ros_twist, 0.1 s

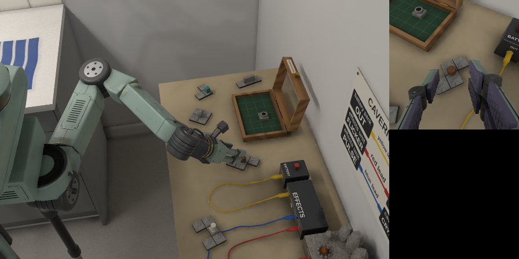R 723 147 906, 60 38 -71, 54 -84 0, 40. Camera 590 -692 1976, 2 66 -75, 99 -9 -6

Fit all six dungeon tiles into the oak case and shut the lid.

twist: {linear: {x: 0.041, y: 0.066, z: -0.073}, angular: {x: 0.09, y: -0.14, z: -0.20}}
gripper: {position: 0.040}
